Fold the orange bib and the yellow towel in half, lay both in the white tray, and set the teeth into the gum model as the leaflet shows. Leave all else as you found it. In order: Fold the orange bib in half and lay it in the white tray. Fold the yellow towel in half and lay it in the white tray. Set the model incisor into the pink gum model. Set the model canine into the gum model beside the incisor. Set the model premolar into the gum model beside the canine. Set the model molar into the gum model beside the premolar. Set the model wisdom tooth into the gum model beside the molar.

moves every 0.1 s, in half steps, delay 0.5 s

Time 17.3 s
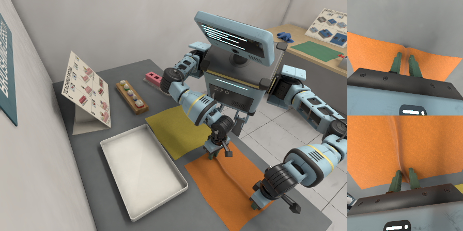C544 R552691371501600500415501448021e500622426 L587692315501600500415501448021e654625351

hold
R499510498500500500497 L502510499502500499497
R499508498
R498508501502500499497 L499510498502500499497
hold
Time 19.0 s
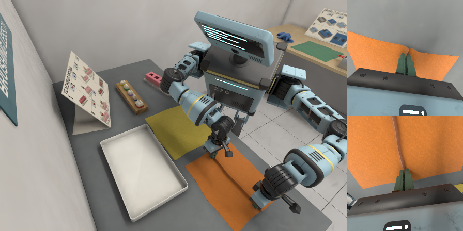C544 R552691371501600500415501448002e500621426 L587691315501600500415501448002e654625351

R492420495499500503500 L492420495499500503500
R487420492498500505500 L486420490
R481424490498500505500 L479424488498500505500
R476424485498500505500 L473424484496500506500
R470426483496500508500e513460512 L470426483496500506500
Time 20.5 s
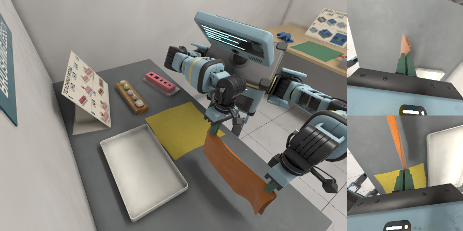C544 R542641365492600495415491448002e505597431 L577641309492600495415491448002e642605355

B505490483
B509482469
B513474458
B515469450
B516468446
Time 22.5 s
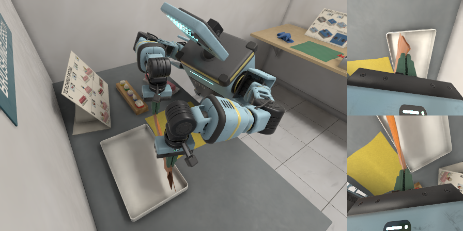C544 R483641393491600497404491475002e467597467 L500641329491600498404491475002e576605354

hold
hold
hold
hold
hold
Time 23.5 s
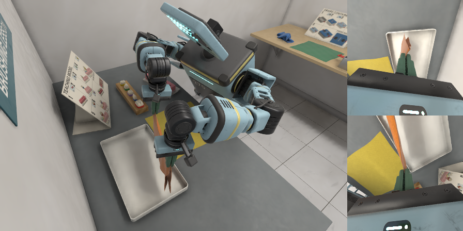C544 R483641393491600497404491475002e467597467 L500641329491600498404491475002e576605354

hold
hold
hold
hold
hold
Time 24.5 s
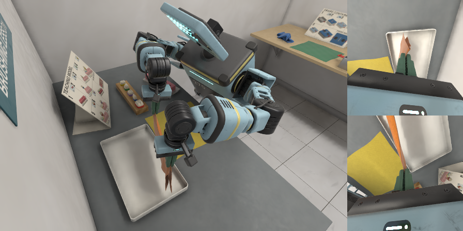C544 R483641393491600497404491475002e467597467 L500641329491600498404491475002e576605354

R400502466489482527500e493502505 L433504479489484527500
R398500465487484530500e491508505 L435502479487484528500
R399504466487484530500e488514502 L436506481487484528500
R405516466489484527500e485520505 L439518479489484527500
R415532471490486525500e482526502 L445534484490486525500
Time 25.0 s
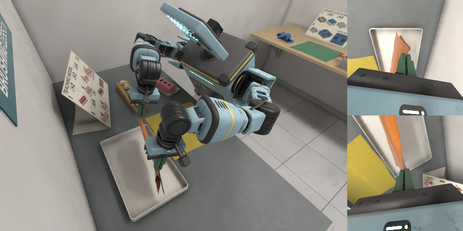C544 R462642386473596488411471466002e465599468 L486642325473596488411471466002e572607355

R446556481493490515500e479532506 L467556491493490515500
R481574494496494508500e479532506 L490574497
R508580505501498502500e481532507 L512580504500498500500
R524578513503500497500e484528508 L526578512503500497500
R535572521504500492500e484522508 L537572521504500494500
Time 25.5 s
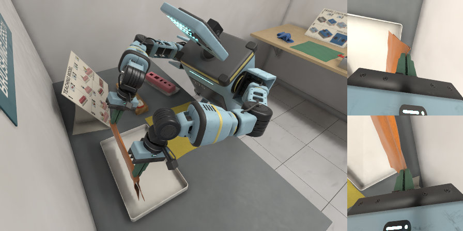C544 R437646377454585474426447458002e462603468 L470646320454585473426447458002e568611355

R542566527505500490500e486512509 L544566527507500489500
R549562531506500487500e488514507 L549560531507500489500
R554558532507500489500 L554556532507500489500
R557552535505500492500 L558554532505500490500
R557544535504500494500 L558546532504500492500
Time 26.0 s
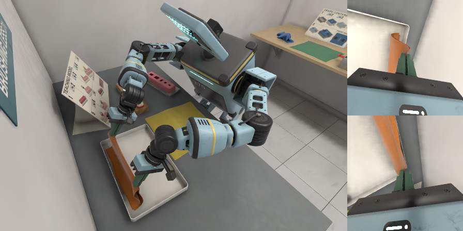C544 R439666379455585473428447456002e457611470 L473666322455585473427447456002e573619351

R560542536 L560542536
R557536535e498502501 L559536534e552502490
R549528529e501494502 L549528529
R539522524 L538520522
R522514513 L522514513
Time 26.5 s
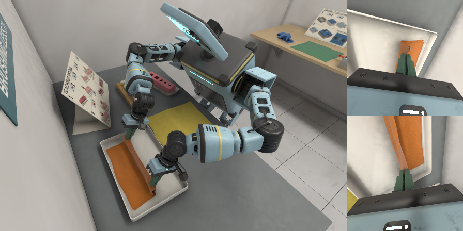C544 R453681388462589477424455454002e454614473 L487681331462590477423456454002e584622348

hold
hold
L500500500
R500500500501500497533 L500500500500500500533
hold
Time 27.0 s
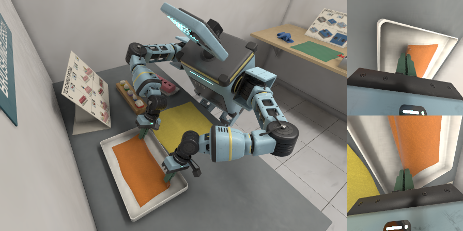C544 R465688395462590477423456454002e454614473 L499688338462590477423456454002e595624346

R500500500500500500500
hold
hold
R503490503 L505490502
R509476507 L511476507
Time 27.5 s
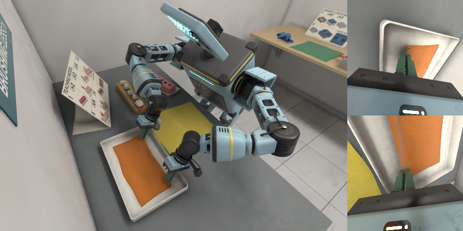C544 R465688395463590478423457453020e453615473 L499688338463590477423456454018e595624346

R513468508 L513468508
R513470508 L513468506
R508480505 L508480504
L503492503
hold
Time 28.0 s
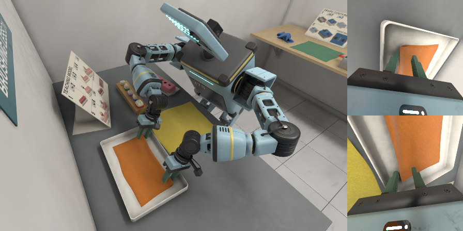C544 R466686395463590477423456453035e453613473 L500686339463590478423456454035e596623346

hold
R502476499500500500525 L500476500500500500525
R505448502 L503448503
R514424514501502497500e504454518 L512422515501500497500e511464507
R526418531504502494500e502450525 L524418532504500494500e512458509
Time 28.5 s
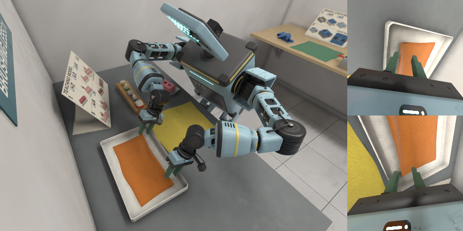C544 R468681396463590477423456453035e453611474 L502681340463590477423456454035e598621346

R542440557507500489500e493460534 L540440558508500487500e513466508
R555472582511500483500e483478542 L555472582512500481500e515476505
R561494593513500478500e479490542 L562494595513500478500e512484504
R564506596513500478500e478498540 L564506596513498478500e510488503
R567510597513500478500e479502537 L565512598513498478500e505490502
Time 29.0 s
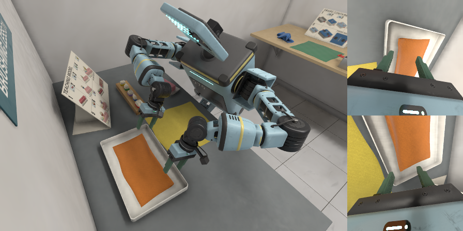C544 R471667399464591479422458453060e454603478 L504667343464591479422458453060e601615348

R567512597515500477500e481506535 L567514597513500478500e501490502
R566516595515500477500e482508532 L565516598513500478500e496490499
R563524592513500478500e482514526 L564524594513500478500e490494502
R555546582512500481500e481526518 L555546582512500481500e484506497
R545566567509500484500e482538504 L543566567509500484500e479518495
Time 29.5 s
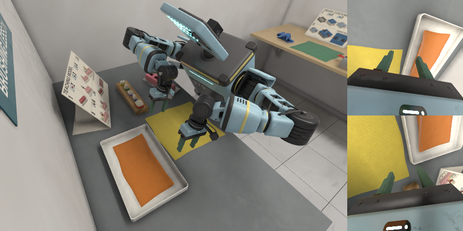C544 R487664423481597488417478450060e449600489 L520664367481598489417478449060e604610349

R526578537507500489500e487544492 L525578540507500491500e481528494
R509578514 L509576514
R503566501 L503566501
R502552499 L500554500
R500530500 L500530500
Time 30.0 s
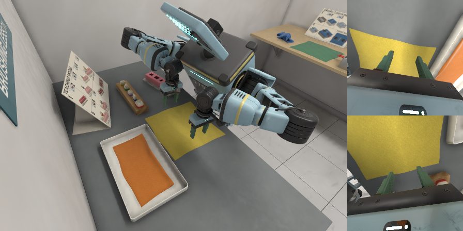C544 R502673446498600499415497448060e444605494 L536673390499600498415498448060e601611349

hold
L500500500
hold
R500500500
R497502499 L503502503
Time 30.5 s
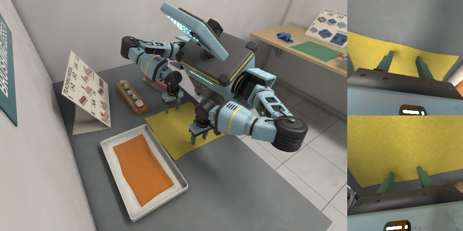C544 R503689448500600500415500448060e443614491 L537689392500600500415500448060e598618347

R495504498 L506504504
R497506499 L503506503
R500508500 L501508502
R500508500 L500508500
R500506500 L500506500
R500504500 L500506500
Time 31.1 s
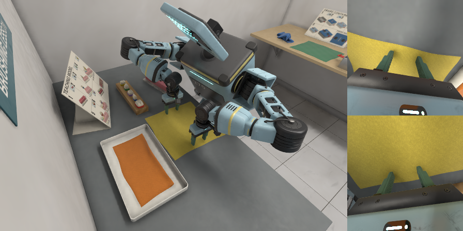C544 R503689448500600500415500448060e443614491 L538689392500600500415500448060e598618347

R500504500 L500506500
R500504500
hold
hold
hold
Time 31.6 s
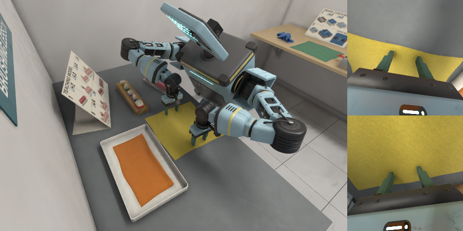C544 R503691448500600500414500448060e442615491 L538691392500600500415500448060e598619347

R500504500 L500504500
hold
R500506500 L499506498
hold
hold
L500506500500500500500
L502506499501500497500
R500504500500500500500
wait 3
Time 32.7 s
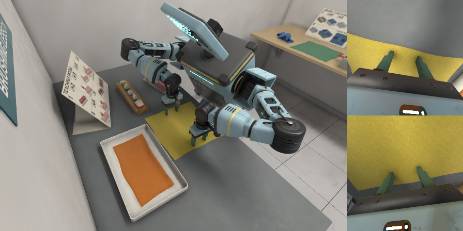C544 R503691448500600500414500448060e442616491 L538692392500600500415500448060e598620347

R500506500500500500497 L500506500500500500497
hold
R499504498500500500497 L502506499501500497497
L502506499501500497497
R499506498500500500497
L502506499502500499497
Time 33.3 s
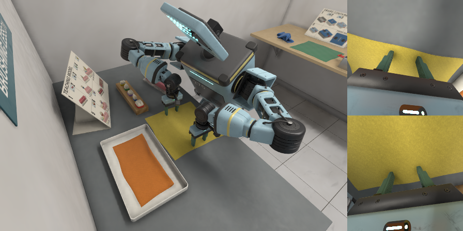C544 R503691448501600500415501448058e442616491 L538692392501600500415501448060e598620347

R500506500500500500497
L502506499500500500497
R500506500500500500497
L503508501501498497497
R500504500500500500497
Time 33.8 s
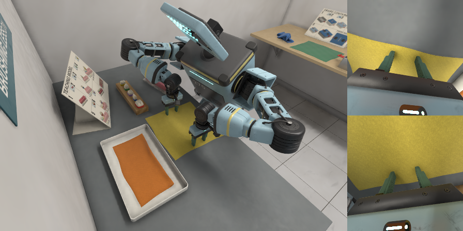C544 R503691448500600501414501448053e442616491 L538692392501600500414501448052e597620347

L502506499502500499497
R497506499500500500497
L503506501500500500497
R497506499500500500497 L502506499499500498500
L502508499501500497497
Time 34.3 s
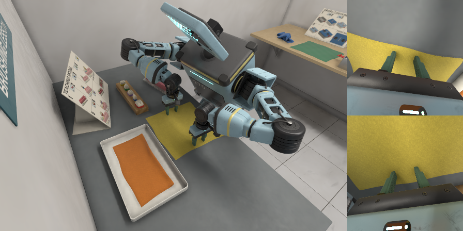C544 R503691448501600501414501448046e442616491 L538692392501600500415501448047e597620347

R500506500500500500497
L502506499502500499497
R500506500500500500497
L503506501500500500497
R498504501500500500497
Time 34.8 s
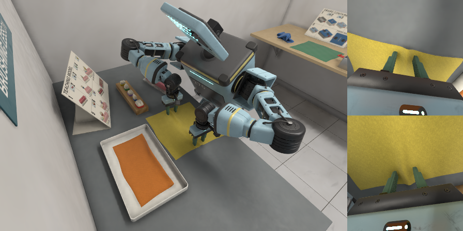C544 R503691448501600501414501448041e442616491 L538692392501600500415501448040e597620347

L502508499501500497497
R500506500500500500497
L500506500500500500497
R497506499500500500497
L503506501502500499497
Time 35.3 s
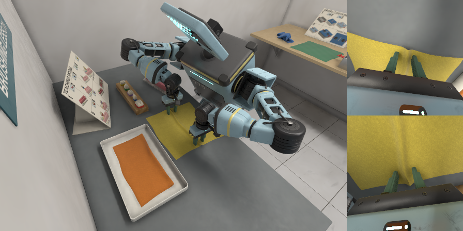C544 R503691448501600500414501448034e442616491 L538692392500600500415500448034e598620347

R498506501500500500497
L500508500501500497497
R500506500500500500497
L502506499500500500497
R497506499500500500497
